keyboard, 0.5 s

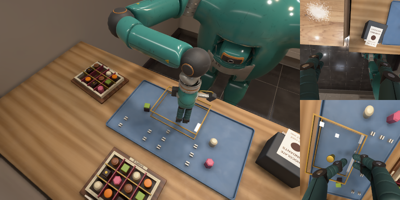R 106 527 335, -1 100 1, -15 1 -99, 12, tips 0 -15 146, 12 14 147, -12 14 147. L 602 319 189, 0 100 0, -85 0 52, 126, tips 0 75 145, 12 -74 147, -12 -74 147. Base. Camera 614, -1 80 60, 100 1 0

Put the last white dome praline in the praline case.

R> d89 f19 s61 q4 x1
